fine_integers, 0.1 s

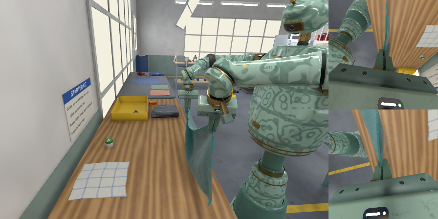R 447 -196 1141, 2 26 -97, 100 -3 1, 3. L 451 218 1246, -11 -38 -92, 96 -27 -1, 4. Base. Camera 665 749 1518, -8 -93 -36, -100 8 2
44733,-19622,114108,-21188,-20605,-2872,299,45077,21822,124588,22772,17346,-4779,363,0,0,0

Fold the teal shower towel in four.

44840,-20039,115368,-21468,-21053,-2149,23,44884,22083,123306,21841,18003,-4831,179,-4,-1,0
